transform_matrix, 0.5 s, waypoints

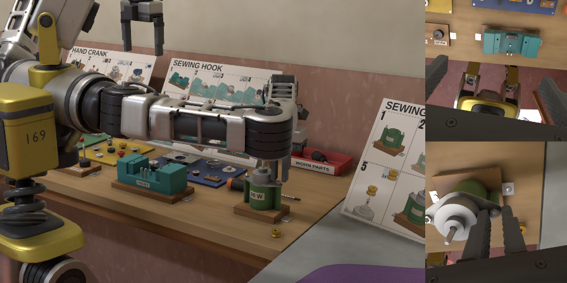R 390 -360 108, 0 0 -100, 25 -97 0, 15. L 346 52 367, 0 0 -100, 0 -100 0, 110. Base. Camera -667 -1100 608, 71 64 -31, 67 -74 0
right matrix: 0.969 0.248 0.004 0.390 0.248 -0.969 0.003 -0.360 0.004 -0.002 -1.000 0.108; gripper: 0.015
left matrix: 1.000 0.002 0.001 0.346 0.002 -1.000 -0.001 0.052 0.001 0.001 -1.000 0.367; gripper: 0.110
base: 0.000 0.000 0.000

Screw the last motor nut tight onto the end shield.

right matrix: 0.124 0.992 0.006 0.390 0.992 -0.124 -0.001 -0.360 -0.001 0.006 -1.000 0.108
